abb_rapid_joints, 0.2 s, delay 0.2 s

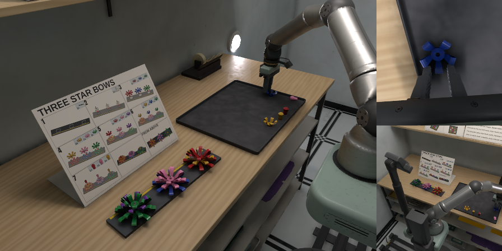R joints 49 53 14 75 -14 53 -28, 514 -418 833, 0 0 -100, 8 100 0, 24. Torso joints 494. Camera 50 863 1455, 49 -68 -53, -81 -59 0
MoveAbsJ [49.5,53.3,13.8,75.2,-14.1,53.2,-27.8], vmax, fine, tool0;
g_MoveTo 24.3;
Set_torso [494.4];

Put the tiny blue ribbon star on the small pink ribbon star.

MoveAbsJ [49.8,53.2,14.1,75.4,-13.9,53.0,-28.1], vmax, fine, tool0;
g_MoveTo 6.3;
